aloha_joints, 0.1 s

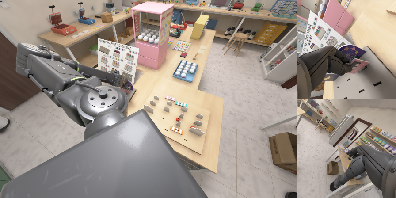R joints 11 103 15 123 78 -57 44, 480 -349 1312, 38 0 -92, 92 0 38, 81, tips 13 -10 103, 18 89 104, 3 90 105, -11 90 102, -24 88 86. L joints 77 117 -121 116 16 -45 82, 220 608 918, -15 23 -96, -74 -67 -4, 0, tips 12 -31 105, 20 -43 106, 6 -45 104, -8 -34 50, -18 -34 46. Torso joints 812. Base. Head 57 54. Camera 91 62 1473, 32 50 -80, 84 -55 0
[1.340, 2.050, -2.118, 2.027, 0.272, -0.780, 1.437, 0.00, 0.012, -0.031, 0.105, 0.020, -0.043, 0.106, 0.006, -0.045, 0.104, -0.008, -0.034, 0.050, -0.018, -0.034, 0.046, 0.197, 1.798, 0.268, 2.144, 1.361, -0.999, 0.762, 1.00, 0.013, -0.010, 0.103, 0.018, 0.089, 0.104, 0.003, 0.090, 0.105, -0.011, 0.090, 0.102, -0.024, 0.088, 0.086, 0.812, 0.000, 0.000, 0.000, 0.994, 0.935]

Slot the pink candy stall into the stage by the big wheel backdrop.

[1.342, 2.045, -2.121, 2.026, 0.269, -0.782, 1.441, 0.00, 0.014, -0.038, 0.102, 0.019, -0.038, 0.104, 0.005, -0.043, 0.104, -0.008, -0.034, 0.050, -0.018, -0.034, 0.046, 0.197, 1.798, 0.268, 2.144, 1.361, -0.999, 0.762, 1.00, 0.013, -0.010, 0.103, 0.018, 0.089, 0.104, 0.003, 0.090, 0.105, -0.011, 0.090, 0.102, -0.024, 0.088, 0.086, 0.812, 0.000, 0.000, 0.000, 0.991, 0.935]
